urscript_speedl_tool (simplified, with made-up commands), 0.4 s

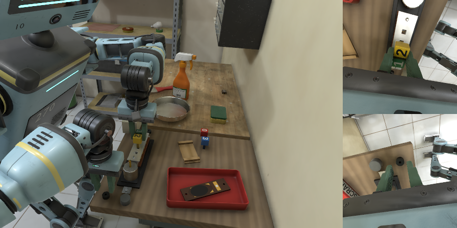R -164 518 410, -1 100 0, -99 -1 13, 31. L -89 473 584, 0 100 0, -99 0 13, 27. Base. Camera 563, 2 55 84, 100 -4 0

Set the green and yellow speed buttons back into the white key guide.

right: speedl(in_tool([0.000, 0.000, 0.000, 0.00, 0.00, -0.01]), a=5)
right: rq_move(184)
left: speedl(in_tool([0.000, 0.000, 0.023, 0.00, 0.00, 0.00]), a=5)
left: rq_move(208)
set_base([0.000, 0.000, 0.000])
